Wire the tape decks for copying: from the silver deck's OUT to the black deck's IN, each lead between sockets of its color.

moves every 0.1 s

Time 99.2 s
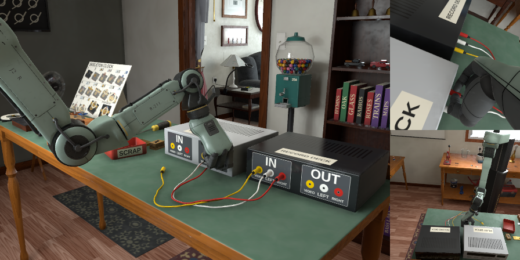C515 R514592498496592540559534427000t522544628i525567630m508554576r486551568e426561454

R507500508
R507501508
R506500507
Rt505526484i506475482
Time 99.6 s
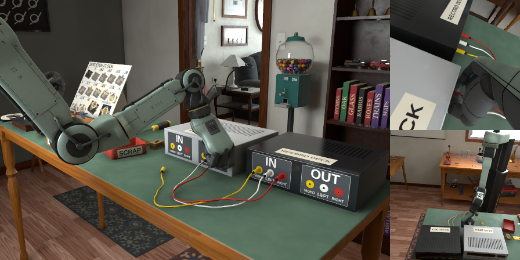C515 R515592499496592540559534427000t521544628i525567631m508554576r486551567e427560455

R503501504
R501501502
R500501501
hold
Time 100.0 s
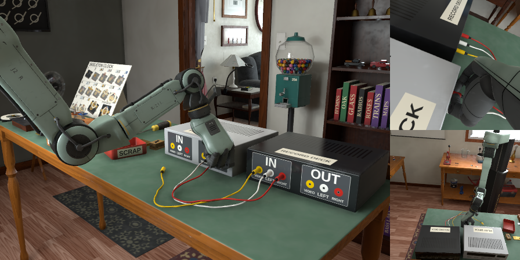C515 R515592499497591540559534427000t521544628i525567631m508554576r486551567e426560454

hold
R500501500500500500500
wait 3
Rt503516491i504483490
R500501501t501503499i501497499
